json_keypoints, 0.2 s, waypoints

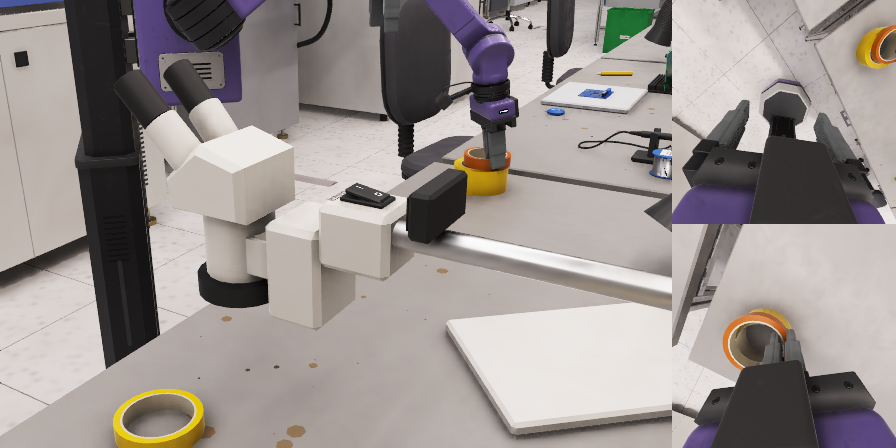R 594 -216 67, 15 0 -99, 0 -100 0, 9. L 462 85 287, 0 0 -100, 0 -100 0, 94. Camera -23 -1446 482, 22 90 -38, 97 -24 0
{"right": {"points": [575.3, -216.8, 185.2, 593.8, -202.1, 66.7, 593.8, -230.9, 66.6]}, "left": {"points": [462.1, 84.5, 407.2, 462.0, 27.5, 287.2, 462.1, 141.5, 287.2]}}

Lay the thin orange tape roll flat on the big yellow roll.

{"right": {"points": [575.2, -216.7, 185.4, 593.8, -206.2, 66.9, 593.8, -226.4, 66.8]}, "left": {"points": [461.8, 84.9, 407.5, 461.8, 27.8, 287.5, 461.8, 141.8, 287.5]}}
